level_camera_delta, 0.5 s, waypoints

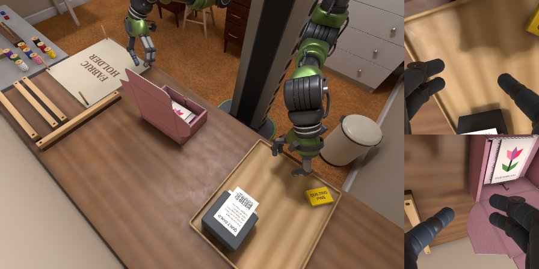R -218 513 644, 4 85 -52, 84 -31 -44, 39, tips 0 -28 145, 12 28 147, -12 27 147. L 260 570 268, -3 100 -1, 46 0 -89, 60, tips 0 39 145, 12 -38 146, -12 -38 146. Base. Camera 690, 1 84 54, 100 -1 0

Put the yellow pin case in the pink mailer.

R500500500500500500501t500500500i500499499m500500500 L607516432501532498500t500500500i500500501m500501500 B500500500
